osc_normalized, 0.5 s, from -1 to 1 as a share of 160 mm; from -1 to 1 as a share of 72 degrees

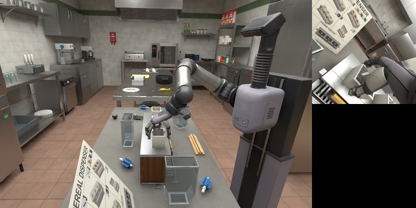R 547 -28 198, -1 -2 -100, 94 -34 0, 69, tips 13 -1 104, 20 79 106, 6 80 106, -8 34 55. Base. Camera 807 558 563, -36 -87 -33, -93 38 2

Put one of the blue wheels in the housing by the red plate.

[-0.151, 0.131, 0.150, 0.001, 0.000, 0.186, -0.70, 0.000, 0.000, 0.000, 0.000, 0.000, 0.000, 0.000, 0.000, 0.000, 0.000, 0.000, 0.000, 0.000, 0.000, 0.000]
